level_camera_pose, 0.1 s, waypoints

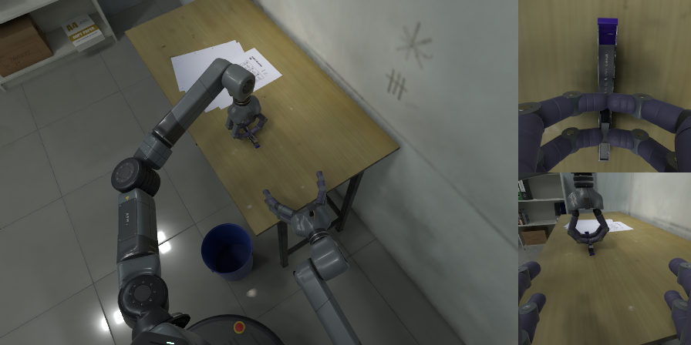R 33 994 494, -31 23 92, 95 0 32, 151, tips 22 -87 176, 22 88 176, -22 88 176, -22 -88 176. L -126 1062 774, -2 100 2, 85 0 52, 0, tips 22 10 155, 22 -6 156, -22 -11 156, -22 13 156. Camera 1083, -7 87 49, 100 8 0
R508749374469523592595500532151t500500500i500500500m500500500r500500500 L469766444498600502585500552000t500500500i500500500m500500500r500500500

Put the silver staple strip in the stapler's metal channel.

R508749374468523592595500533151t500499501m500501499 L469766444498600503586500552007t500508501i500491500m500494499r500505499
